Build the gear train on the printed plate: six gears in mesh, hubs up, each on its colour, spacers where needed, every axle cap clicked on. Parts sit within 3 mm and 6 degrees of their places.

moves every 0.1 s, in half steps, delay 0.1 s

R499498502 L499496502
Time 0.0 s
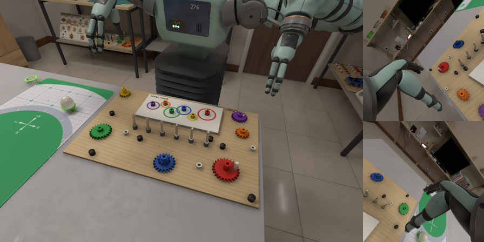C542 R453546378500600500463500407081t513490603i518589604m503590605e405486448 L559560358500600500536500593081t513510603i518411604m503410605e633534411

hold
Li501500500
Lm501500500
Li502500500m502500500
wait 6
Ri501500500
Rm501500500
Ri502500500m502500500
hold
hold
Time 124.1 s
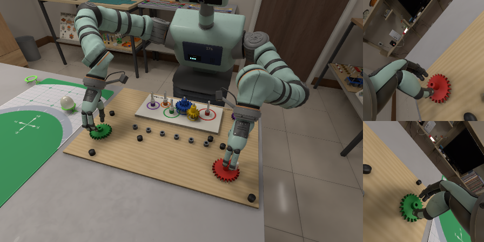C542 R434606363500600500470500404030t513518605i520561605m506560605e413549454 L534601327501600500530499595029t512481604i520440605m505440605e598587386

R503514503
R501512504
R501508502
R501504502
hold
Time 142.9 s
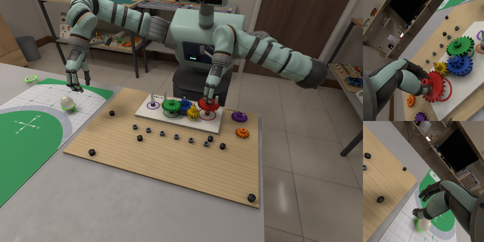C542 R419586388500600500470500405029t513519605i520560605m505560605e404545483 L526594385500600501533499594011t512473605i520450605m505448605e603568387

L501514504
L501512502e497526497
L502510501
L502508501
L501506502
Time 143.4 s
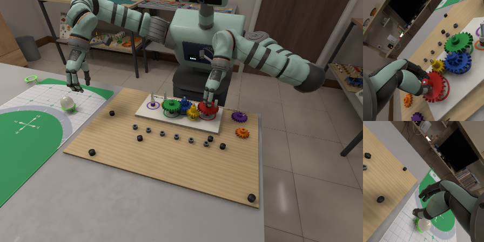C542 R419587388500600500470500405029t513519605i520560605m505560605e404545483 L526599386500600500533500594011t512473605i520450605m505448605e604572387

L501508502
L502506501
L502502501t500491497i500504499
hold
hold
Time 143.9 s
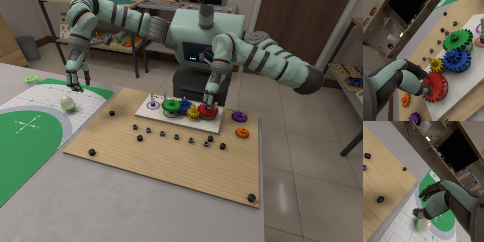C542 R419586388500600500470500405029t513519605i520560605m505560605e404545483 L526601385500600500533500594011t512473605i520450605m505448605e604574387

hold
Lt500494498i499503499m500503499
Lt500498500i500501500m500501500
Lt500501500i500499500m500499500
Lt500501500i500498500m500499500
Lt500502500i500498500m500498500
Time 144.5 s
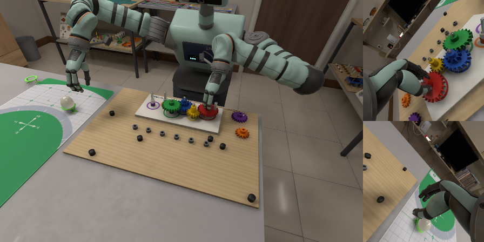C542 R419587389500600500470500405029t513519605i520560605m505560605e404545483 L526601385500600500533500594013t512473605i521449606m505447605e604574387

Lt500502500i500497500m500497500
Lt500506500i500493500m500494500
Lt501507500i499493500m500493500
Li499494500m500496500
hold
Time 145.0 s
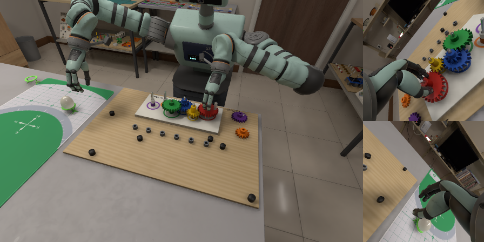C542 R419586388500600500470500405029t513519605i520560605m505560605e404545483 L526601385500600500533500594026t512480605i521442606m505441605e604574387

Lt500501500
hold
L501494502
L504476501
L511456495
L532450480
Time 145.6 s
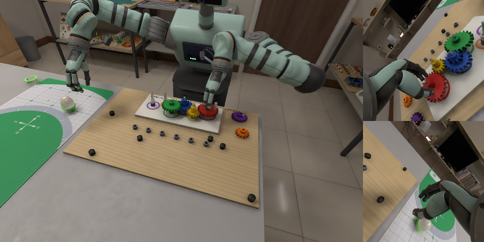C542 R419587388500600500470500405029t513519605i520560605m505560605e404545483 L527598385500600500533500594029t513482605i520440606m505440605e604572387

L553456466500498500500e549502517
L569478453
L577498444500496500500
L577516444
L575528449e559550537
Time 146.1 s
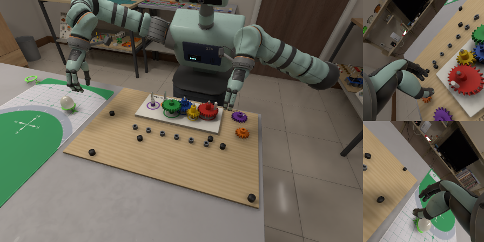C542 R419587388500600500470500405029t513519605i520560605m505560605e404545483 L543592373500600500531500595029t513482605i520440606m505440605e619573392

L563540459499498498500e545552533
L545546470
L525536484498498501500
L509524495498498501500
L502514499
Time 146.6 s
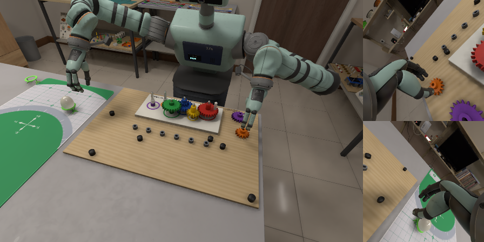C542 R419586388500600500470500405029t513519605i520560605m505560605e404545483 L555603364499600500530500595029t513482605i520440606m505440605e631584401

L499510502
L499506502
L501502502
hold
L501498502
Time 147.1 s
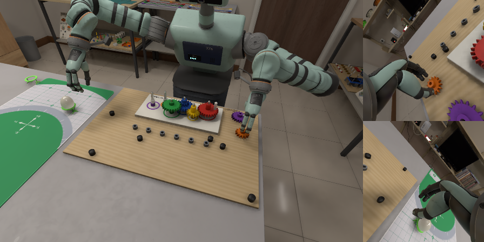C542 R419586388500600500470500405029t513519605i520560605m505560605e404545483 L555606364500600500530500595029t513482605i520440606m505440605e632586401

hold
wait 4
L501504502
L501512502
L501514502
L501512502
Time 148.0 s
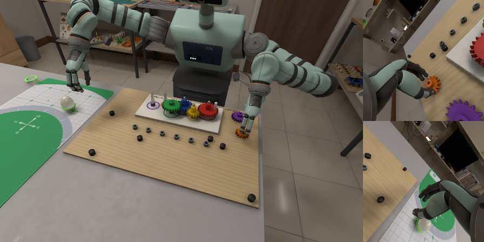C542 R419586388500600500470500405029t513519605i520560605m505560605e404545483 L555608364500600500530500595029t513482605i520440606m505440605e632587402

L501506502
L501502502
hold
hold
Lt500497500i500503500m500502500
Lt500494500i500506500m500505500
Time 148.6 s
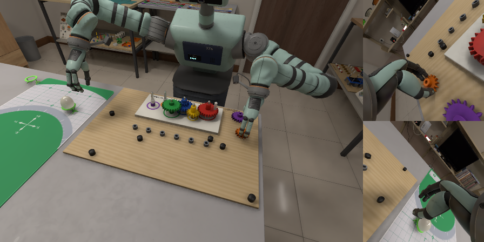C542 R419586388500600500470500405029t513519605i520560605m505560605e404545483 L555610364500600500530500595029t513482605i520440606m505440605e632588402

hold
Lt500495500i500506500m500505500
Lt500496500i500506500m500505500
Lt500496500i500506500m500505500
Lt500495500i500506500m500505500
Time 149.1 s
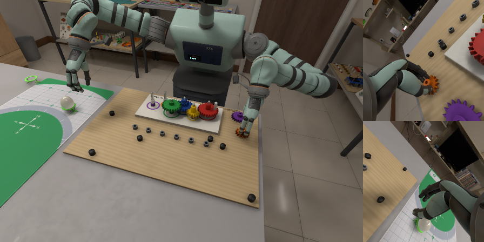C542 R419586388500600500470500405029t513519605i520560605m505560605e404545483 L555610364500600500530500595015t513475605i520448606m505447605e632588402

Lt500500499i500501499m500505500
Lt500496499i499503499m500501499
Lt501490497i499505498m500503498
Lt501488497i499506498
hold
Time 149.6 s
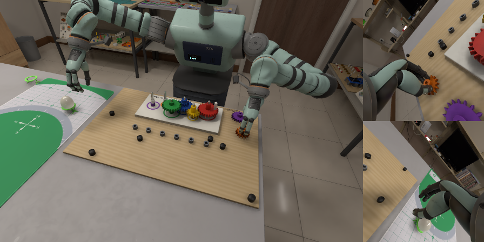C542 R419586388500600500470500405029t513519605i520560605m505560605e404545483 L555610364500600500530500595011t513474605i520450606m505449605e632588402

Lm500504498
hold
hold
L497470505
L488444510501502498500
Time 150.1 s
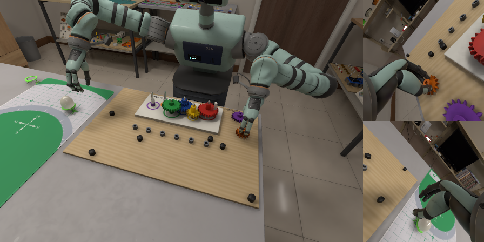C542 R419586388500600500470500405029t513519605i520560605m505560605e404545483 L555609364500600500530500595011t513473605i521450605m505449605e632588402

L466430520
L443430531500504500500
L424440539501506502500e428466452
L415452544501506502500t501488496i498507498m500505498e416468454
L412462547500506500500t502487496e411464459
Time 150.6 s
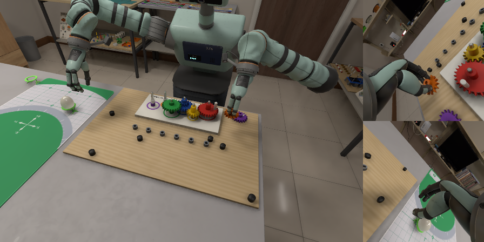C542 R419587389500600500470500405029t513519605i520560605m505560605e404545483 L541593371501600500533499594011t513473605i521450605m505449605e621577393

L410470549500506500500t502486496e409466466
L408476550501508502500m500506498e407472473
L408482548501508502500e405474480
L408486550501506502500i498508497e402478487
L406490550501506502500e402482493
